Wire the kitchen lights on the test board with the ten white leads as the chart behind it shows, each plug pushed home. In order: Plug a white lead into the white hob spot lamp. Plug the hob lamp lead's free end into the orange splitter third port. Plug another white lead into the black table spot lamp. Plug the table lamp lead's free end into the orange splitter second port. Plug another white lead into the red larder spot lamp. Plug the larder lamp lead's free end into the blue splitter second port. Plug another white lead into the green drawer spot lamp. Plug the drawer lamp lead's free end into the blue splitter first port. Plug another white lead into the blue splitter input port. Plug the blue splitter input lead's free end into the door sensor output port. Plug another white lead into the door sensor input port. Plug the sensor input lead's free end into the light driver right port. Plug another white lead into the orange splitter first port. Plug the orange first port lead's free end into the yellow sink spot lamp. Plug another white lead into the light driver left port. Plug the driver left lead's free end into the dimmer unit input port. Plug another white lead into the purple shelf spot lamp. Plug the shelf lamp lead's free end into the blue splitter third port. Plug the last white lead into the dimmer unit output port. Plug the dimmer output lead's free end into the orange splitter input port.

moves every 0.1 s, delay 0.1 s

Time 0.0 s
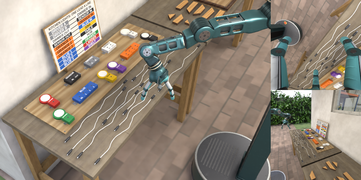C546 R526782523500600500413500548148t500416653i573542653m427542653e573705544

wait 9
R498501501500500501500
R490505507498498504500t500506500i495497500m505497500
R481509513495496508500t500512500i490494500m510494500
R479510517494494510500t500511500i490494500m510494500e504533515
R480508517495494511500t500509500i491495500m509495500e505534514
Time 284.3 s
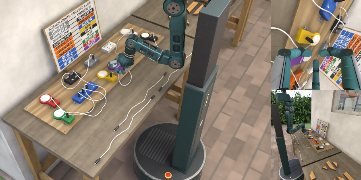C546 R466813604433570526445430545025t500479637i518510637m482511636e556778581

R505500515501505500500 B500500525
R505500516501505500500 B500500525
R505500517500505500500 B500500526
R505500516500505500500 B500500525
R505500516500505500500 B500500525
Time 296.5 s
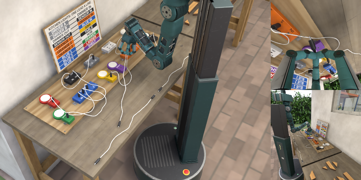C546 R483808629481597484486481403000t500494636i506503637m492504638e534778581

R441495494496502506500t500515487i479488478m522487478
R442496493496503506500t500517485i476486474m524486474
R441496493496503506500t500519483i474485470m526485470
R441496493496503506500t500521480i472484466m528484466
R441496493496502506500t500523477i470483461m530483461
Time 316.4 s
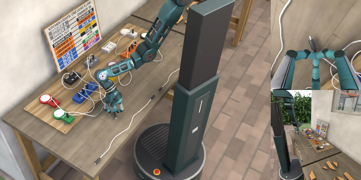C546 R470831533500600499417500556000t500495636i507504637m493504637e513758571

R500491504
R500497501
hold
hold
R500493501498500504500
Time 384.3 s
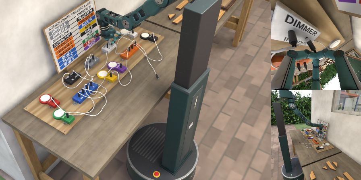C546 R467820684540580544531443576000t500495636i506504637m493504638e494747627

R495500497493496512500
R494501498493496512500
R494502498493496512500i470483461
R493502497493496513500
R494503496492497513500
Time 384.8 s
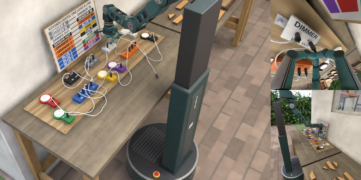C546 R464819683518592535537460584000t500495636i506504637m493504638e501751627

R494504497492497513500
R494505497492496513500
R494506496492496512500
R495507496493497511500
R497507497495498507500
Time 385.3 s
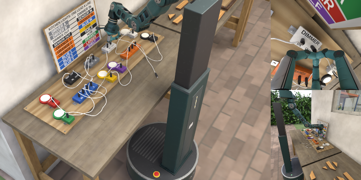C546 R460819681493597523538481591000t500495636i506503637m493504638e506752629

hold
Ri470483462
hold
hold
R502507498
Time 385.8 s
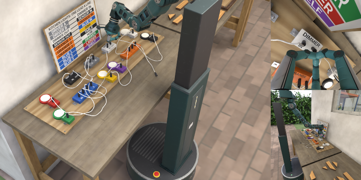C546 R459820681488597520538486591000t500495636i506503637m493504638e507752630

R504509497
R504512497
R503515497
R502518498
R502520498t500524477
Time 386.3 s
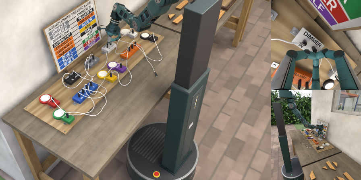C546 R460821681487597521538486591000t500495636i506504637m493504637e508752630

R502518498
Ri470483463m530483462
hold
hold
R500506500t500521481i473484468m528484467
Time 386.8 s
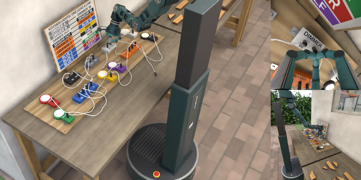C546 R460823680487597521538486591000t500495635i506504636m493504637e508752630

R499499501t500508491i486492484m515491483
R499500501t500491499i504502497m497502496
Rt500485501i512507500m490506499
R500502500500500499500t500484503i513507502m489507501
R500499500t500487504i513507504m489507503
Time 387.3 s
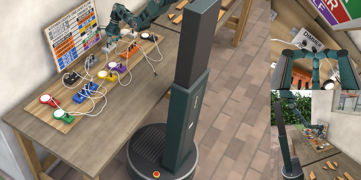C546 R460822681488597520538486592012t500484635i512507634m488507635e508752630

R501489500501501500500t500496501i504503501m496503501
R505480498503500500500t500501500i500500501m500500501
R518480492509495500500t500503499i498499500m502499500
R530484486516489499500
R542491481521483496500
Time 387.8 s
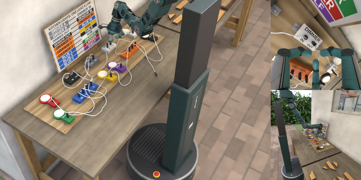C546 R467814678487594531531474591025t500479636i518511637m482510637e514760620

R550497478525477493500
R553500477525472490500
R552501477523469486500
R552502478519468483500
R553502479515468482500
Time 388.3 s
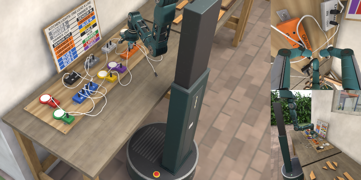C546 R491812668480579558483439577025t500479636i518510637m482510637e530769594

R551501480508471483500
R547500482501475485500
R536500487497481489500
R522501492496489494500
R510502497497495497500
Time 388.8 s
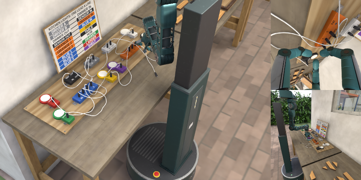C546 R515812658472580553438443554024t500479636i518510637m482510637e538769576

R503501499
R501500500
hold
hold
B499500505
B498500516
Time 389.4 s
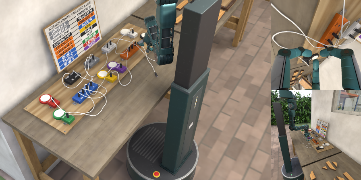C546 R516813658472582551436445553024t500479636i518510637m482510637e537769575

B496500532
R499500499 B495500546
B494500557
B493500565
B491499570
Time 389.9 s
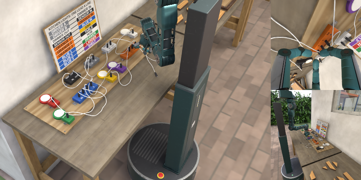C546 R507813651466582547429445544024t500479636i518510637m482510637e539769573

R500500500 B491499572
B492499571
B493499566
B493500558
B494500547
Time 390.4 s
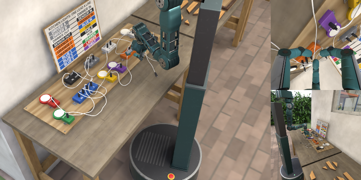C546 R492813635455582536420445524024t500479636i518510637m482510637e544769567

B496500535
B498500520
R500500501
hold
R500500501
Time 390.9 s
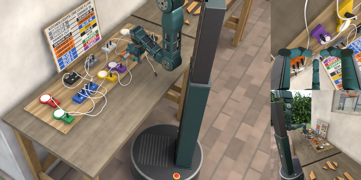C546 R488813627451582531418445515024t500479636i518510637m482510637e546769566

hold
hold
hold
R512500498500495498500
R525500497500490494500
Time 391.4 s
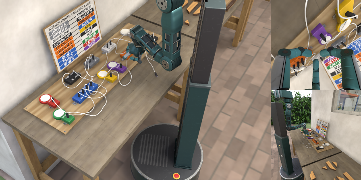C546 R488813627451582531418445515024t500479636i518510637m482510637e546769566

R538499496500485489500
R547500494499481483500
R550503493497480479500
R549509494495481476500
R543517495493485475500
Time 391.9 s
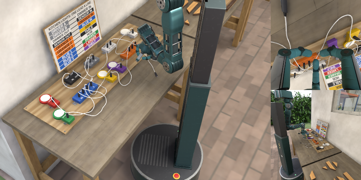C546 R509813624465592516406466490024t500479636i518510637m482510637e548768559

R535524496492488476500
R523522498493492482500
R512515499496495489500
R505507499499498494500
hold
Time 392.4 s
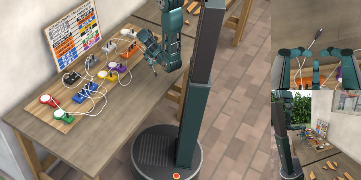C546 R526823622498600500404498473024t500479636i518510637m482510637e546768562

R500500500500500500500
hold
hold
R502510498
R504520497
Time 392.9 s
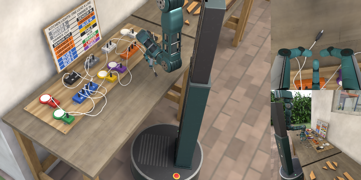C546 R527824622500600500404500472024t500479636i518510637m482510637e546768562

R505526496
R505527497500499500500
R503521498
R501513499
R500506500
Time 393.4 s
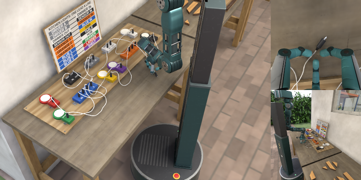C546 R529836620500600500404500471024t500479636i518510637m482510637e547768561

hold
hold
R500500500t500502501i497498500m503498500
R500501500t500504501i495497500m505497500
Rt500504500
Rt500505500i495497500m505497500
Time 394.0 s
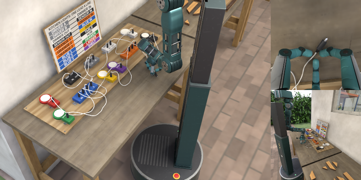C546 R529838620500600500404500471020t500481637i516509637m485509637e547768561

Rt500504500i495497500m505497500
Rt500504500i495497500m505497500
Rt500505500i495497500m505497500
Rt500505500i495497500m505497500
Rt500505499i495497499m505497499
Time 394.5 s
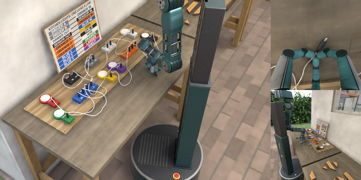C546 R529838620500600500404500471005t500488637i509505637m491505637e547768561

Rt500506499i494497499m506497499
Rt500506496i493496494m507496494
Rt500516488i480489481m520489481
R500498500t500524478i471483465m529483465
R500492500t500525475i470482461m531482460
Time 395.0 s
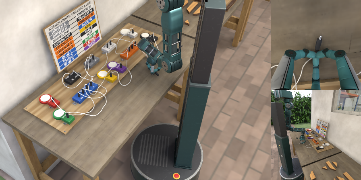C546 R529838620500600500404500471000t500491637i507504638m493504638e547768561

R499486501i471483463
R498482502t500523477m530483462
R497482503
R496484503
R497491502
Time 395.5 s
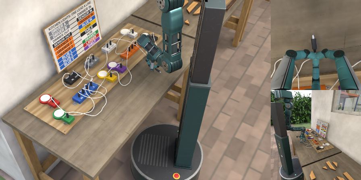C546 R528830621500600500404500471000t500493636i505503636m494503637e547768561

hold
hold
hold
R492489504502498501500
R483478508504496503500
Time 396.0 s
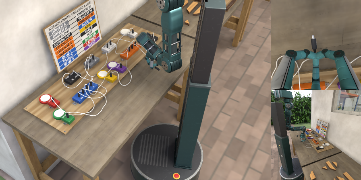C546 R526826622499600501405500470000t500493636i505503636m494503637e546768562

R473468513507493504500
R465463516510490506500
R459465517513488508500
R459473515514488509500
R468483511514494512500
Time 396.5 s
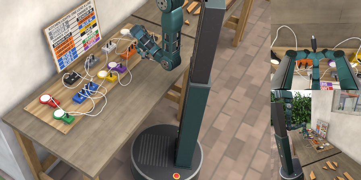C546 R509810630488598517411497455000t500493636i505503636m494503637e546769566

R480492507513503516500
R490497503508514519500
R494498502503523520500
R495500502500527520500
R495501501499527519500
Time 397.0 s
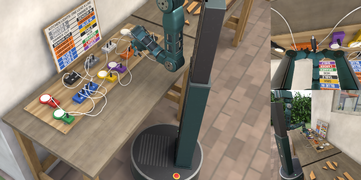C546 R500806634466586538407475473000t500493636i505503636m494503637e550768563

R496500501498527519500
R496499501497527519500
R496499501496527518500
R495500501496527518500
R495500502495528517500
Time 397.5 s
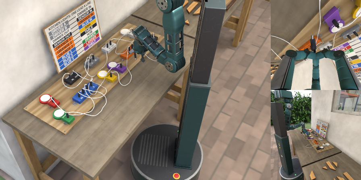C546 R497806634461575554420443521000t500493636i505503636m494503637e551768561

R495500502494528516500
R495500502493528516500
R495500501492529515500
R495500501491529514500
R495500502491529513500
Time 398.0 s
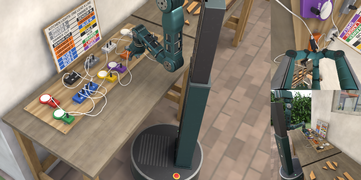C546 R494806636473572564468431565000t500493636i505503636m494503637e548768564

R495500503490529512500
R495500503489529511500
R495500503489529509500
R495500503488529508500
R494500503488530507500
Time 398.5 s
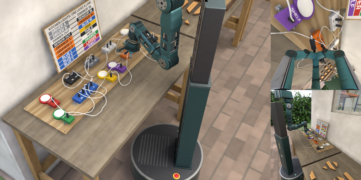C546 R492806637491580559516443580000t500493636i505503636m494503637e543769569

R494500503487530506500
R494501504487530505500
R495501504486530503500
R495502504486530502500
R495502505486530501500
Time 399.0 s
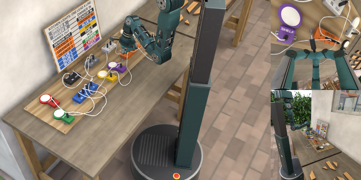C546 R489807638511592537564465568000t500493636i505503636m494503637e534769579

R495502505485529499500t500521480i473484468m528484466
R496503505484529498500t500519482i475486472m526485470
R496504505484529497500i475486473m526485471
R496504505484528496500t500516486i478488478m523487476
R496504505482527494500t500515488i480488481m521488479
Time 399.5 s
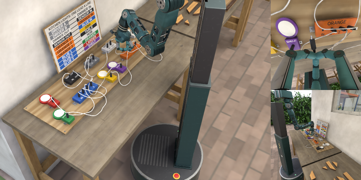C546 R487809640525597498592477532000t500493636i506503636m494503637e526766592

R497505505480525492500t500513490i482490484m519489483
R497506505481525492500t500513489m519489482
R497506505482526493500
R499506505483527494500t500516486i479488479m522487477
R500507504486528496500t500518483i476486474m525486473
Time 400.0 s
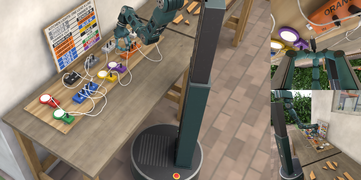C546 R486812641525584452595468494000t500493637i506503637m494504638e519760608

R500507503489529497500t500520481i474485470m527485469
R500506503491527498500t500522479i472484466m529483465
R501504502494520499500t500523477i471483463m530483462
R501502501497512500500t500523476m530483461
R500501500499505500500t500521480i473485469m528484467
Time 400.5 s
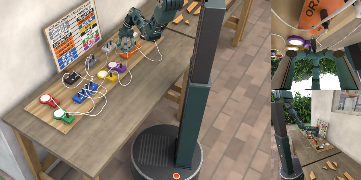C546 R485814642501572431582460460000t500493637i505503637m494503637e522757614

Rt500518484i476486475m525486474
Rt500515487i480488480m521488479
R500500500500500500500
R500500501t500516486i479488478m522487477
R500503504501500500500i478487478
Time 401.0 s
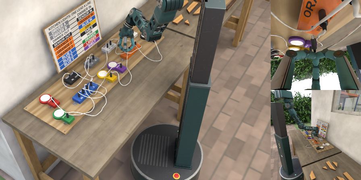C546 R485814643499572431581460457000t500493637i506503637m494503638e523758614

R501505507503500499500t500517485i477487477m523487476
R501506509503500499500i477487476m524486475
R501506508503500500500t500518484i476486475m524486474
R501506502i476486474m525486473
R500505496t500519483m525486472
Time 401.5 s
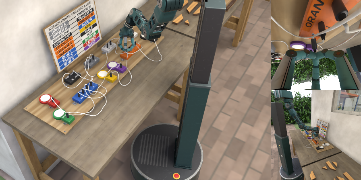C546 R485817646499575434581462456000t500493637i506503637m494503638e523757616

R499505494i475486472m526485471
R499504495t500519482
R500503497502500500500t500520482i474485471m526485470
R500501500504500500500t500520481i474485470m527485469
R500500501t500521480i473485469m527484468
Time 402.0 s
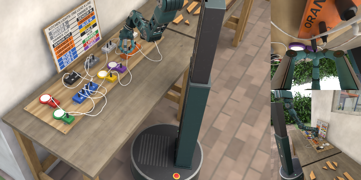C546 R485820644499576435581462455000t500493637i506503637m494503638e523758613

Rm528484467
Rt500521479i473484467m528484466
Rt500522479i472484467
Ri472484466m529483465
Rt500523477i471483464m529483463
R500500501493500500500
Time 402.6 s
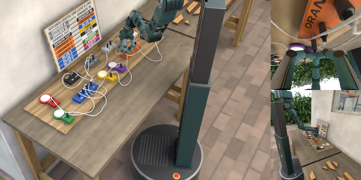C546 R485820645499577436581463454000t500493637i506503637m494503638e523759612

R499499501486500500500i471483463m530483462
R499498502490500500500t500524476i470483462m530483461
R500500502499500500500
R501501500503500500500
hold
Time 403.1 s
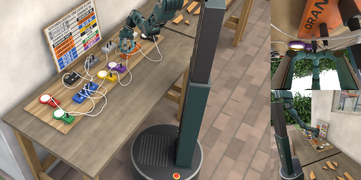C546 R485819645499570428581458459000t500493637i506503637m494503637e522755619

hold
Ri471483463
Rt500521480i473484468m528484467
Rt500523477i471483463m530483462
R500501502502500500500t500524475i470483461m530482460
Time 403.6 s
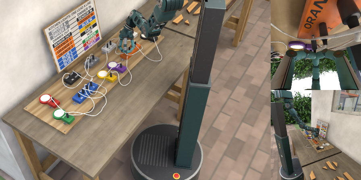C546 R485819645499570429581459459000t500493637i506503637m494503638e522755618

R500501503508500500500t500524476
R500500505513500500500i470483462
R500500505516500499500
R499501505518500499500
R500502505518500500500
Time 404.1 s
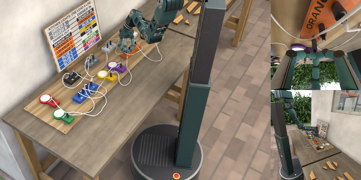C546 R485819647500585447581469450000t500493637i506503637m494503637e524761608

R500502505518500500500
R500502506518500499500
R500503506519500499500
R500504506519500500500
R500505505518500500500
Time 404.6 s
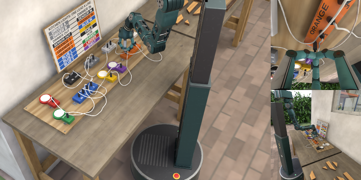C546 R485819650500597476581486443000t500493637i506503637m494503637e527765597

R500506505518500499500
R500505504515500499500
R501504502508500500500
hold
hold
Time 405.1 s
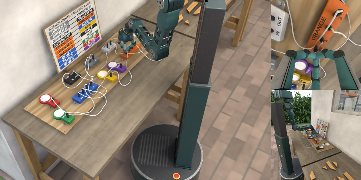C546 R485820653500600500581500441000t500493637i506503637m494503637e532768586

R501505499
R501507498
R502511498
R502514498
R501516498
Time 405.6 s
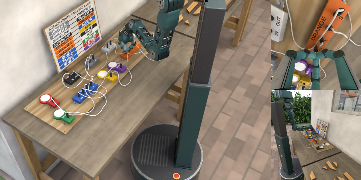C546 R485821653499600501581501441000t500493636i505503636m494503637e532768585

R502520498i471483463m530482461
R502518499
Ri471483464m530482463
hold
hold
R501506500t500520481i474485469m527484468
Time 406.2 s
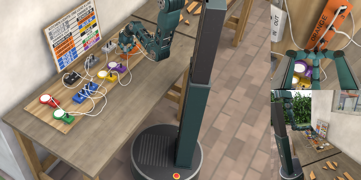C546 R485823652499600502581502441000t500493636i505503636m494503636e532768585

R500500501t500504492i490494487m511494486
R500499502t500484500i513508499m488507498
R500500501t500476501i522512501m479512500
Rt500473504i526515503m476514503
R500498501t500477504i515509502m485509502
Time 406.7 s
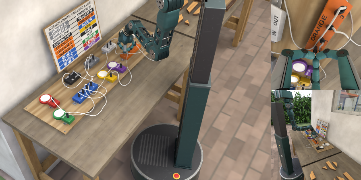C546 R485822652500600499581500441015t500484633i513508634m486508634e532768585

R500488501t500494501i505503501m494503501
R500475501t500502500m500500501
R501460498t500505500
R505451493
R515455483
